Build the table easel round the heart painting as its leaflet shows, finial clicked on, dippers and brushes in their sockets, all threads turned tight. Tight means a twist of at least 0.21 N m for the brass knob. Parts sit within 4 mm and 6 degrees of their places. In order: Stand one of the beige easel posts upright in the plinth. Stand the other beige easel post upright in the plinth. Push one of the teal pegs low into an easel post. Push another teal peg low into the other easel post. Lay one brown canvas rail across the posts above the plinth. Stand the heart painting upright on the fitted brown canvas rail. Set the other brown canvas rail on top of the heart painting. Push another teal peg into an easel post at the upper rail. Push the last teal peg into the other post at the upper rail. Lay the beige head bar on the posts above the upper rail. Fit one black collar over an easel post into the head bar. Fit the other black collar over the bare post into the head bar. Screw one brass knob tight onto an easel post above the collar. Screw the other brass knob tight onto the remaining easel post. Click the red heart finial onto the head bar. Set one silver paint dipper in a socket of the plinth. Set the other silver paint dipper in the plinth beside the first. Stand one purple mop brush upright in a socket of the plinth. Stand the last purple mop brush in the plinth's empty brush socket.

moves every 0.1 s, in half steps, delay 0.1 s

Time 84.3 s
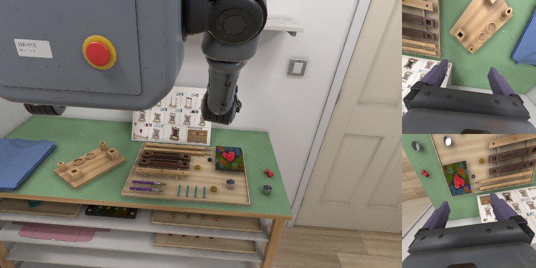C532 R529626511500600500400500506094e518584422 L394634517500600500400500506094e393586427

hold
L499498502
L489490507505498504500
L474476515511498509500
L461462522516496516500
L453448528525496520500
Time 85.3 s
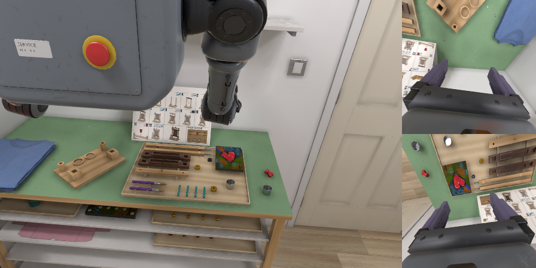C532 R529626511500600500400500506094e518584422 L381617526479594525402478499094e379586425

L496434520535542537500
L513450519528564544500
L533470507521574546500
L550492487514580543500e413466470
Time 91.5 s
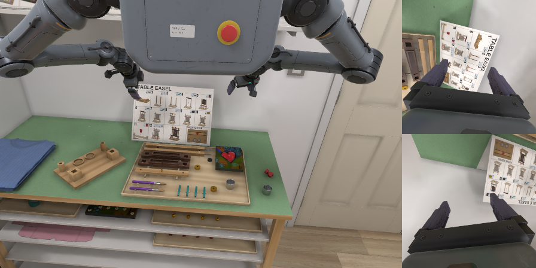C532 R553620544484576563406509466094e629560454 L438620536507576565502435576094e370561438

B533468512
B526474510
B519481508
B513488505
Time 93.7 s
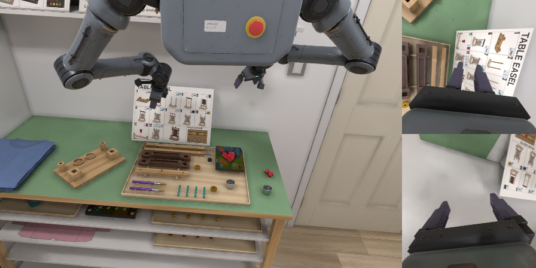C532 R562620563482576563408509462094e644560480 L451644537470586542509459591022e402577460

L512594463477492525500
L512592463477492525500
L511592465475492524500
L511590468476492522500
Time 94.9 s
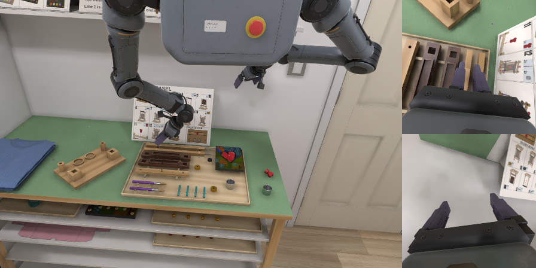C532 R562620563482576563408509462094e644560480 L456684523436577504506500600021e440590474

hold
hold
hold
L500510500
L500522500
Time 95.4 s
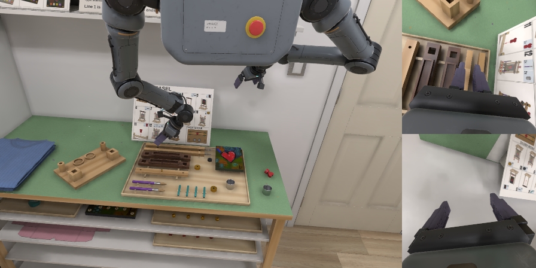C532 R562620563482576563408509462094e644560480 L455684523436577504506500600021e440590474

L500532500
L500536500500502500500
L501534498
L500528500
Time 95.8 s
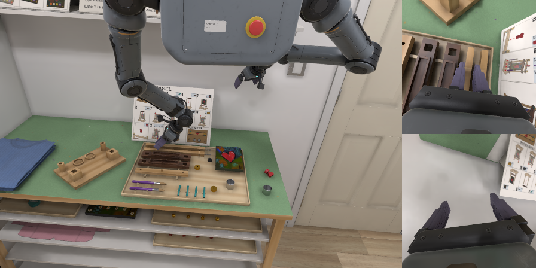C532 R562620563482576563408509462094e644560480 L455691522436577504506500600021e444589477

L500524500
L500520500
hold
L500502500
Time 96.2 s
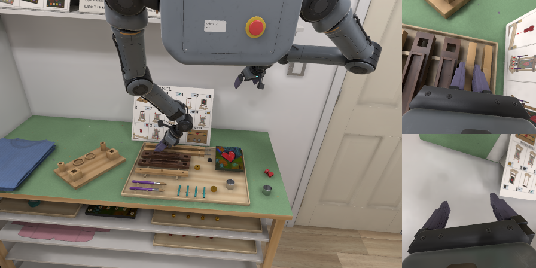C532 R562620563482576563408509462094e644560480 L455697522436577504506500600021e449589479

hold
L500500500500500500479
hold
hold
hold
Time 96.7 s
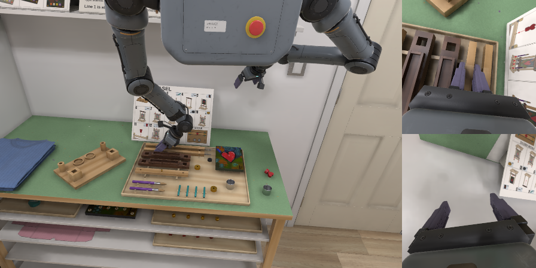C532 R562620563482576563408509462094e644560480 L455697522436577504506500600021e449589479

hold
hold
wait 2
L500486500
L500466500
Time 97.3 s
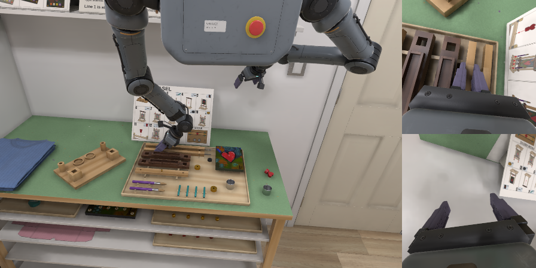C532 R562620563482576563408509462094e644560480 L455697522436577504506500600018e449589479

L498444499503498497500
L496430499508496494500
L487440500516494487500
L483458499524492481500
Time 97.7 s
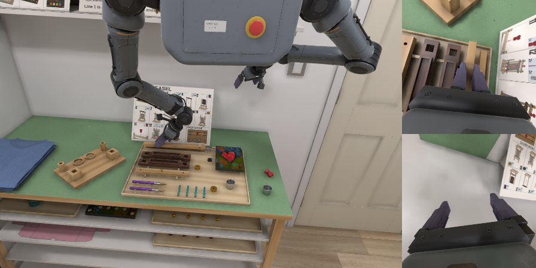C532 R562620563482576563408509462094e644560480 L455685522438578506505497600018e438589473

L477468494526490478500
L472474493526490475500
L468476492525490474500
L465476489522488474500
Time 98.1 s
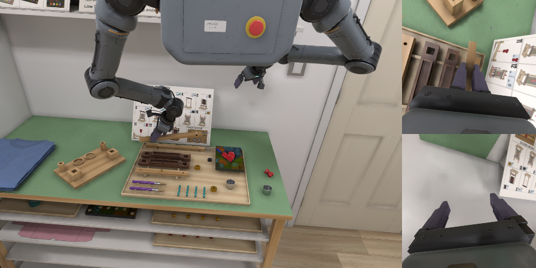C532 R562620563482576563408509462094e644560480 L450677521451585518496478597018e419586465

L465476486522488474500
L463478485521490471500
L462478486520490470500
L459480487519488471500
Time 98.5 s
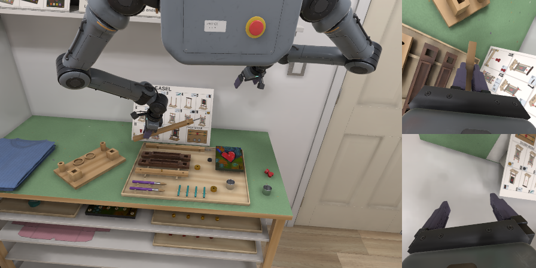C532 R562620563482576563408509462094e644560480 L443672518467590529481464591018e399575459

L459482487517488470500
L457482485517488470500
L457482485517488470500
L459482484516490469500
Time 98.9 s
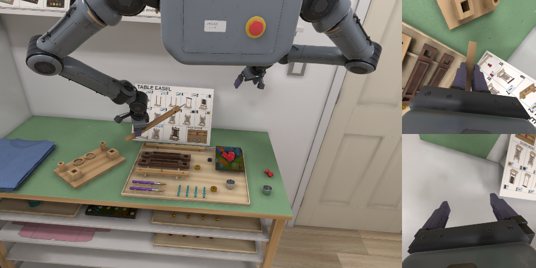C532 R562620563482576563408509462094e644560480 L433668515485591539464458583018e386561451

L457484483514490467500
L457484485513490466500
L457486485513490466500
L459488484510488466500
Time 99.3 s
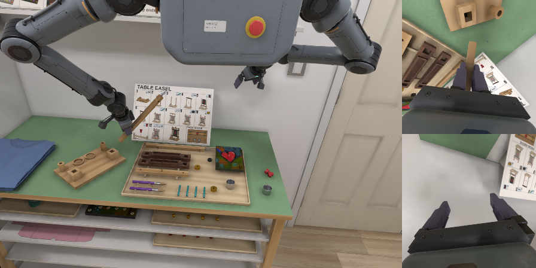C532 R562620563482576563408509462094e644560480 L424664512504588548447461575018e378549442

L459490484508490465500
L459490484508492465500
L460494482507490467500
L463498485505490465500
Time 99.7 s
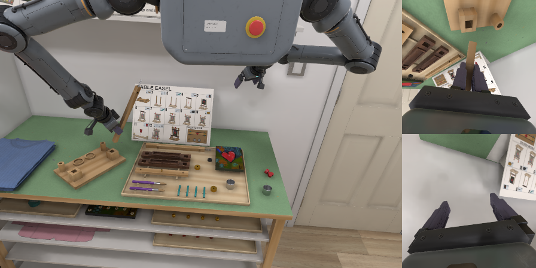C532 R562620563482576563408509462094e644560480 L415661508522581555432472568018e375541437

L467502486504492464500
L472506487504494464500
L481516492503494469500
L491526495502496476500e514538509
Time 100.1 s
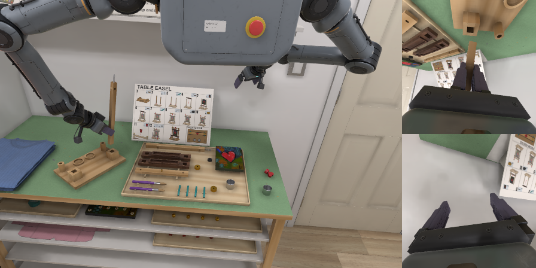C532 R561620563482576563408509462094e644560480 L407662505539570560422490562018e375542435

L496532499502498486500
L497530500501498493500
L501518498
L501506498
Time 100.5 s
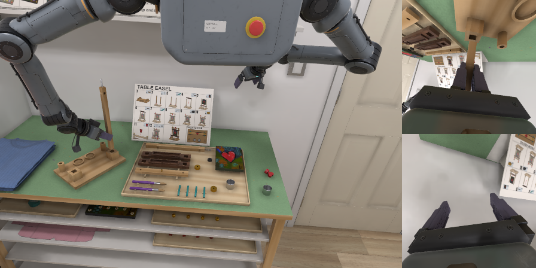C532 R562620563482576563408509462094e644560480 L406668504546564561420500560018e378550437

hold
hold
hold
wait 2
L500508500
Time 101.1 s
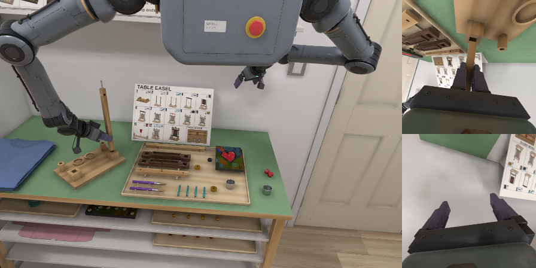C532 R562620563482576563408509462094e644560480 L406669504546564561420500560018e379551437

L500516500
L503516500
L500512500
L500508500
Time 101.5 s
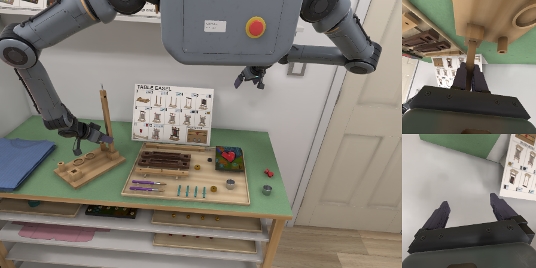C532 R562620563482576563408509462094e644560480 L406672504546564561420500560018e380553437

hold
L500500500
hold
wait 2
L500508500
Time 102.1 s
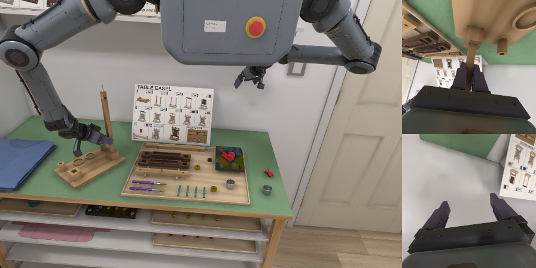C532 R562620563482576563408509462094e644560480 L406673504546564561420500560018e380554437

L500518500
L500526500
L500528500
L500526500
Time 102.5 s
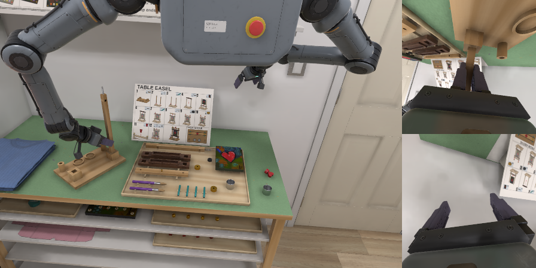C532 R562620563482576563408509462094e644560480 L406676504546564561420500560018e382557438

L500522500500500500514
L500512500
L500504500
hold
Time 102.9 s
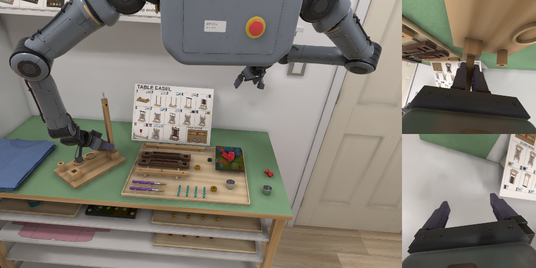C532 R562620563482576563408509462094e644560480 L406680504547564561420500560018e385562438

hold
hold
hold
hold
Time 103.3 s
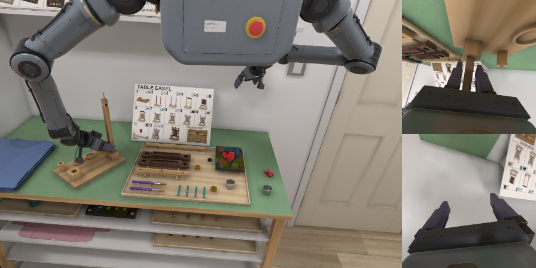C532 R562620563482576563408509462094e644560480 L406681504546564561420500560032e385562438

hold
hold
hold
hold
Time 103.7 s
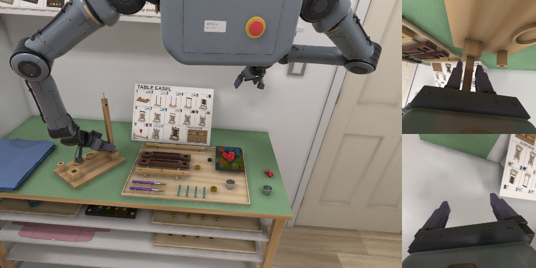C532 R562620563482576563408509462094e644560480 L406681504546564561420500560032e385562438

L492490491
L485478480
L481462463499502504500
L491452451499504507500
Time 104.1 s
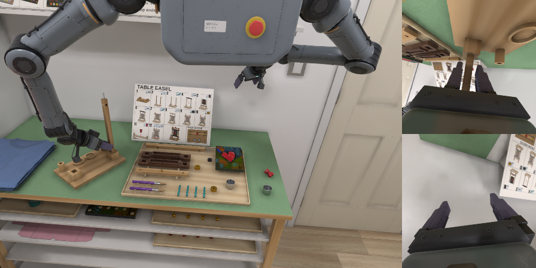C532 R562620563482576563408509462094e644560480 L404677501546564561420500560032e383559437

L525452448498506514500
L564458452498508524500
L584462455497508529500
L587464455494510529489
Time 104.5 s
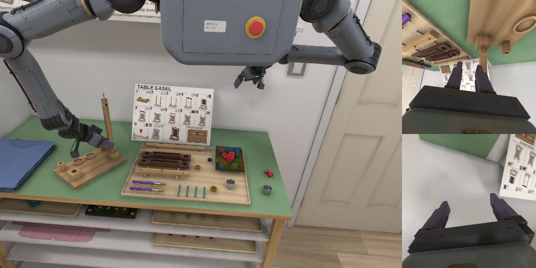C532 R562620563482576563408509462094e644560480 L412667490539572558424489564032e376545432

L587466458494510529500
L589466465494512529500
L594470469491512529500
L594472474491512529500
